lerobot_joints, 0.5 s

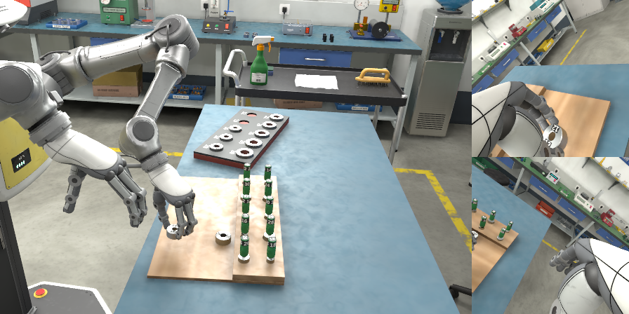R joints 51 94 -16 115 -91 87 -141, 494 -355 261, 0 0 -100, 100 0 0, 104, tips 9 -10 133, 25 112 135, 7 113 135, -11 113 131. L joints 109 31 -106 121 47 -56 106, 545 -125 60, 4 -2 -100, -88 47 -4, 32, tips 15 -26 134, 26 -73 135, 7 -74 136, -11 -46 61. Torso joints 590. Base. Camera 795 -954 694, -12 88 -46, 99 15 3
{"right_j1.pos": 51.4, "right_j2.pos": 93.5, "right_j3.pos": -15.7, "right_j4.pos": 115.1, "right_j5.pos": -91.0, "right_j6.pos": 87.1, "right_j7.pos": -141.3, "right_grip.pos": 100, "right_thumb_x.pos": 8.8, "right_thumb_y.pos": -10.0, "right_thumb_z.pos": 133.1, "right_index_x.pos": 24.9, "right_index_y.pos": 112.3, "right_index_z.pos": 134.9, "right_middle_x.pos": 6.5, "right_middle_y.pos": 112.7, "right_middle_z.pos": 135.3, "right_ring_x.pos": -11.4, "right_ring_y.pos": 113.1, "right_ring_z.pos": 131.3, "left_j1.pos": 108.8, "left_j2.pos": 30.6, "left_j3.pos": -106.3, "left_j4.pos": 120.9, "left_j5.pos": 46.6, "left_j6.pos": -55.6, "left_j7.pos": 106.4, "left_grip.pos": 30, "left_thumb_x.pos": 14.5, "left_thumb_y.pos": -25.9, "left_thumb_z.pos": 133.8, "left_index_x.pos": 25.9, "left_index_y.pos": -73.4, "left_index_z.pos": 135.5, "left_middle_x.pos": 7.1, "left_middle_y.pos": -74.0, "left_middle_z.pos": 135.6, "left_ring_x.pos": -10.7, "left_ring_y.pos": -46.3, "left_ring_z.pos": 60.9, "t1.pos": 590.0, "forward.pos": 0.0, "left.pos": 0.0, "turn_left.pos": 0.0}

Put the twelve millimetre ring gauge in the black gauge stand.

{"right_j1.pos": 51.1, "right_j2.pos": 93.6, "right_j3.pos": -15.6, "right_j4.pos": 115.1, "right_j5.pos": -91.0, "right_j6.pos": 87.0, "right_j7.pos": -141.4, "right_grip.pos": 100, "right_thumb_x.pos": 8.8, "right_thumb_y.pos": -9.9, "right_thumb_z.pos": 133.1, "right_index_x.pos": 24.9, "right_index_y.pos": 112.2, "right_index_z.pos": 134.9, "right_middle_x.pos": 6.5, "right_middle_y.pos": 112.7, "right_middle_z.pos": 135.4, "right_ring_x.pos": -11.4, "right_ring_y.pos": 113.0, "right_ring_z.pos": 131.4, "left_j1.pos": 108.1, "left_j2.pos": 46.8, "left_j3.pos": -110.3, "left_j4.pos": 131.8, "left_j5.pos": 44.6, "left_j6.pos": -59.5, "left_j7.pos": 110.4, "left_grip.pos": 16, "left_thumb_x.pos": 14.5, "left_thumb_y.pos": -36.3, "left_thumb_z.pos": 131.8, "left_index_x.pos": 25.0, "left_index_y.pos": -67.8, "left_index_z.pos": 134.5, "left_middle_x.pos": 7.1, "left_middle_y.pos": -68.9, "left_middle_z.pos": 133.6, "left_ring_x.pos": -10.6, "left_ring_y.pos": -46.7, "left_ring_z.pos": 60.0, "t1.pos": 590.6, "forward.pos": 0.0, "left.pos": 0.1, "turn_left.pos": 0.0}
